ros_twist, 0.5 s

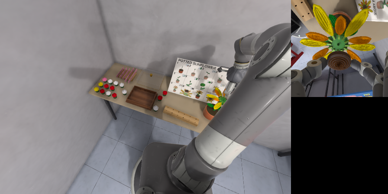R 481 -318 275, -25 -24 -94, 70 -71 0, 51, tips 0 -39 175, 30 107 171, 0 35 178, -30 106 172. Base. Camera 13 164 811, 58 6 -81, 10 -99 0

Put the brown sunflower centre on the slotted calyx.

twist: {linear: {x: 0.003, y: 0.012, z: -0.050}, angular: {x: 0.00, y: 0.00, z: 0.00}}
gripper: {position: 0.036}
thumb: {thumb_x: 0.000, thumb_y: 0.000, thumb_z: 0.000}
index: {index_x: 0.000, index_y: 0.000, index_z: 0.000}
middle: {middle_x: 0.000, middle_y: 0.000, middle_z: 0.000}
ring: {ring_x: 0.000, ring_y: 0.000, ring_z: 0.000}
cmd_vel: {linear: {x: 0.000, y: 0.000}, angular: {z: 0.000}}
